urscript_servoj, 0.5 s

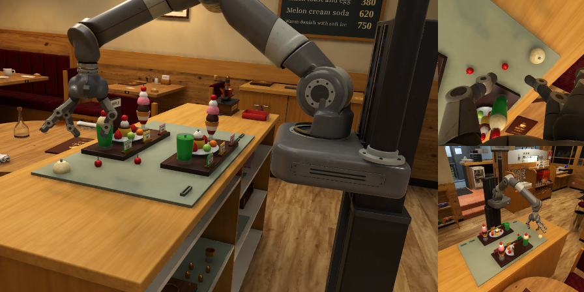R joints 15 49 17 71 -35 74 -42, 733 -58 133, 0 0 -100, 91 42 0, 58, tips 0 -41 176, 30 124 157, 0 39 178, -30 122 160. Torso joints 784. Base. Camera 127 943 444, 19 -94 -29, -97 -21 7
servoj([0.2535, 0.8496, 0.2905, 1.2335, -0.6065, 1.2928, -0.7416])
rq_move(159)
set_thumb([0.000, -0.041, 0.176])
set_index([0.030, 0.124, 0.157])
set_middle([0.000, 0.039, 0.178])
set_ring([-0.030, 0.122, 0.160])
set_torso([0.784])
set_base([0.000, 0.000, 0.0000])

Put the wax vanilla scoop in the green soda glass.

servoj([0.1104, 1.0793, 0.2622, 0.9000, -0.6507, 1.4082, -0.7291])
rq_move(158)
set_thumb([0.000, -0.042, 0.176])
set_middle([0.000, 0.040, 0.178])
set_ring([-0.030, 0.126, 0.155])
